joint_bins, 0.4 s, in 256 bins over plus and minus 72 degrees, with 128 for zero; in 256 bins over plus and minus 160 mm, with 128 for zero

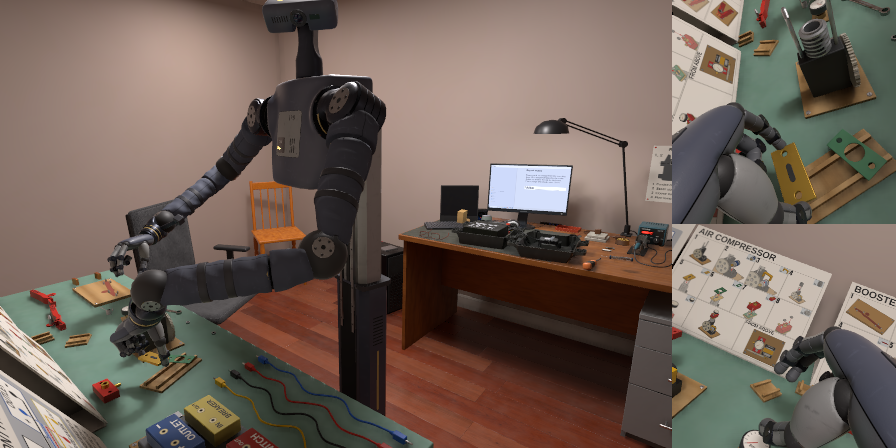R joints 6 60 -39 91 -19 17 90, 499 -280 983, 29 51 -81, 83 29 47, 46, tips 15 16 124, 24 77 126, 7 77 126, -10 40 66, -21 39 60. L joints 30 22 -39 71 67 -63 -42, 521 98 913, -18 -9 -98, -47 88 0, 38, tips 15 -10 124, 15 -82 125, 6 -44 63, -10 -41 57, -22 -41 51. Torso joints 905. Base. Camera 637 978 1383, -54 -81 -23, -83 56 -2

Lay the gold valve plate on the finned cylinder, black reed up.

128 128 128 128 128 128 128 123 128 128 128 128 128 128 128 128 128 128 128 128 128 128 128 120 129 130 164 94 128 191 63 128 128 128 128 128 128 128 128 128 128 127 127 128 128 128 128 128 128 128
